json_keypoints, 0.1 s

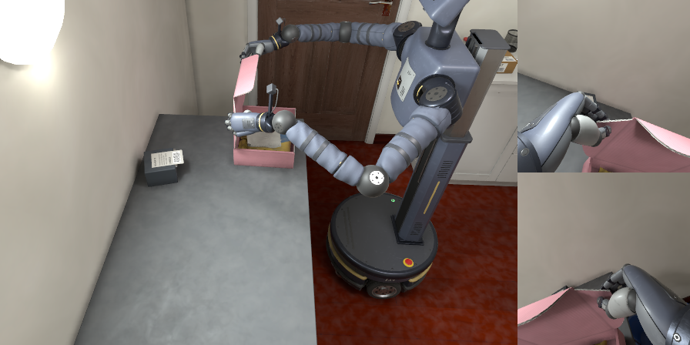R 700 -176 1059, 39 80 -47, 90 -43 1, 0, tips 15 42 122, 20 55 125, 4 58 125, -13 59 123, -27 54 109. L 713 179 1065, 33 -82 -47, -93 -37 -2, 0, tips 14 -39 124, 20 -52 125, 3 -54 125, -13 -55 123, -28 -50 109. Base. Camera 581 1270 1879, 3 -71 -70, -100 -5 1
{"right": {"points": [653.5, -271.8, 1115.6, 690.8, -172.1, 1059.3, 708.8, -180.7, 1059.6], "thumb": [14.7, 42.5, 122.4], "index": [20.3, 55.4, 124.6], "middle": [4.2, 57.5, 125.1], "ring": [-12.6, 59.1, 122.8], "little": [-27.0, 54.4, 108.9]}, "left": {"points": [673.0, 277.5, 1121.9, 703.3, 175.6, 1065.3, 721.9, 182.9, 1065.6], "thumb": [14.4, -39.1, 123.8], "index": [20.4, -51.9, 124.8], "middle": [3.4, -53.8, 125.2], "ring": [-13.1, -55.1, 122.6], "little": [-27.7, -50.3, 109.4]}, "base": [0.0, 0.0, 0.000]}

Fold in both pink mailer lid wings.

{"right": {"points": [640.9, -262.1, 1114.8, 687.1, -166.5, 1058.1, 704.3, -176.8, 1058.2], "thumb": [16.5, 51.1, 119.4], "index": [20.1, 50.0, 122.7], "middle": [4.3, 54.9, 124.1], "ring": [-12.1, 55.0, 121.5], "little": [-27.0, 54.3, 108.9]}, "left": {"points": [659.9, 268.6, 1120.1, 699.5, 169.5, 1064.3, 717.5, 178.6, 1064.4], "thumb": [17.4, -50.1, 120.5], "index": [20.2, -47.0, 123.0], "middle": [3.8, -50.2, 123.6], "ring": [-12.3, -49.7, 120.5], "little": [-27.7, -50.9, 109.4]}}
